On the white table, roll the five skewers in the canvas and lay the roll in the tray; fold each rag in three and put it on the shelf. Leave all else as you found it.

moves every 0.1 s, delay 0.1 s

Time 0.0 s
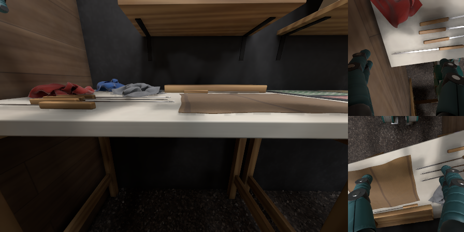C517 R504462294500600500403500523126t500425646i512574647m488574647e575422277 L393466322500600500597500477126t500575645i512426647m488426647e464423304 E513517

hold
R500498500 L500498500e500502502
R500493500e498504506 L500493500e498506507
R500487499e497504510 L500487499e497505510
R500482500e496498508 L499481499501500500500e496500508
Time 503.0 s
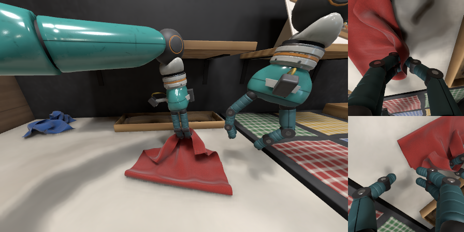C522 R539536306476597504418477553038t500472645i512527646m488527646e620478268 L508548329518598498518499598000t500505647i512495648m488494647e441492282 E495522

L500504505493499503500
L502502502500501500500
L502501500
hold
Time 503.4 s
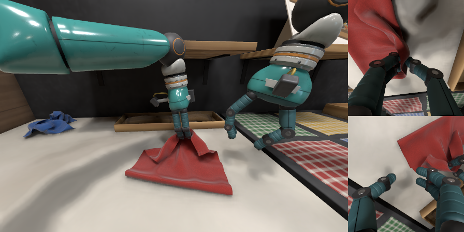C522 R539537306476597504418477553038t500472645i512527646m488527646e620478268 L509549329518598498519498598000t500505647i512495648m488494647e441492282 E495522

hold
hold
hold
hold
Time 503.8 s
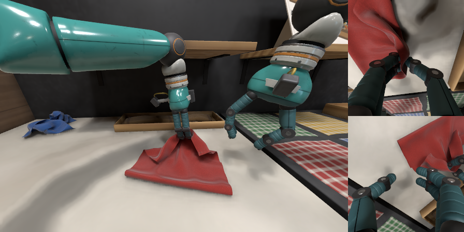C522 R539537306476597504418477553038t500472645i512527646m488527646e620478268 L509549329518598498519498598000t500505647i512495648m488494647e441492282 E495522

hold
hold
hold
hold
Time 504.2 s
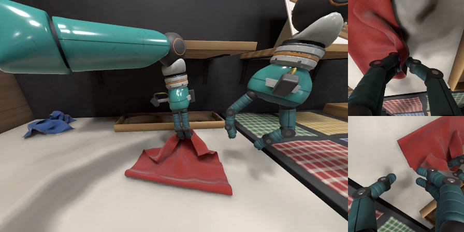C522 R539537306476597504418477553038t500472645i512527646m488527646e620478268 L509549329518598498519498598000t500505647i512495648m488494647e441492282 E495522

hold
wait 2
L500500500502500500500
L500501500504499499500
L499503499508499499500
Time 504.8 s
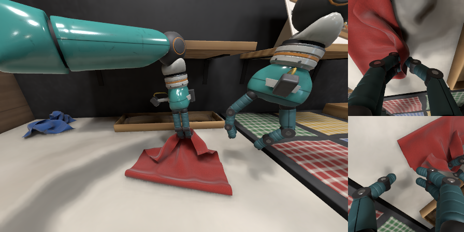C522 R539537306476597504418477553038t500472645i512527646m488527646e620478268 L509549330519598501518495598000t500505647i512495648m488494647e439493282 E495522

L499503498511499499500
L500503499512499499500
L500505502512499499500
L501508504512500500500
